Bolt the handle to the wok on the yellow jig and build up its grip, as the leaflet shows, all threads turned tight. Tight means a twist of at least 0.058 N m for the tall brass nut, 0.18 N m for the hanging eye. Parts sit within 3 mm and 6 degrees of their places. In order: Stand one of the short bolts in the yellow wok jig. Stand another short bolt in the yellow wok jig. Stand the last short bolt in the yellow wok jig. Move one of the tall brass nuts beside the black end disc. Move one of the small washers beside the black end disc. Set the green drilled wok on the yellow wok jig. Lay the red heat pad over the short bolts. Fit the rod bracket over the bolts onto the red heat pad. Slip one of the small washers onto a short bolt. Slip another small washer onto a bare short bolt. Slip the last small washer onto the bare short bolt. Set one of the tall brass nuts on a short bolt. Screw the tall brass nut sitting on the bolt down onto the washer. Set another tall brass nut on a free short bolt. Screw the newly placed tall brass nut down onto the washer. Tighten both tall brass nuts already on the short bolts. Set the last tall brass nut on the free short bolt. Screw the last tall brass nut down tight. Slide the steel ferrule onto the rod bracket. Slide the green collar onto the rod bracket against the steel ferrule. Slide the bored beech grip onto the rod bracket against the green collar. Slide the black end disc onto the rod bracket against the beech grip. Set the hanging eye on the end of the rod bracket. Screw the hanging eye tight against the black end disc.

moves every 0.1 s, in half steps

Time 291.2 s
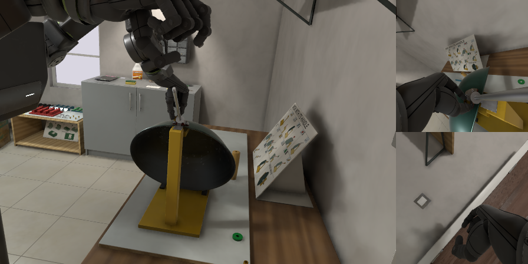C519 R497510342563577491576436489010t514523590i514556592m505536562r491534555l482533550e401533311 L488557440500600500430500429001t512470605i513450606m505464562r491466555l482467550e443477484

L498500504
Lt501493497i501507497m500500499r500500499l500500499
Lm501500498r500500498l500500498
Li501506498m501500497r500500497
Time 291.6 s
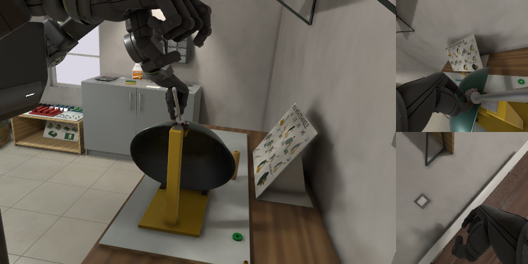C519 R497510343563577491576436489010t514523590i514556592m505536562r491534555l482533550e401533311 L488557440500600500430500429000t512470605i513451606m505464562r491466555l482467549e443477484

L498500501l500500498
L498500501500516500500
L498500501500544500500m500499498r500499498l500500498
L498500504500572500500
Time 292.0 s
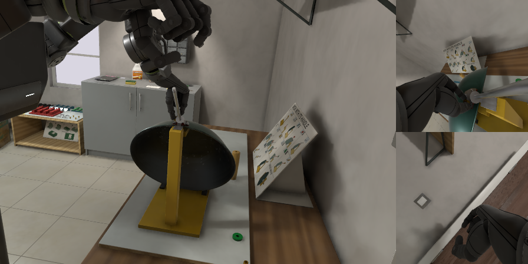C519 R497510342563577491576436489010t514523590i514556592m505536562r491534555l482533550e401533311 L488557440500600501424500435000t513469605i513451606m506464559r492466552l482467547e443477486

L498500504498586501500
L498500504498592501500e499522592
L498500501498592501500e507542604
L499500503499592498500e507556608
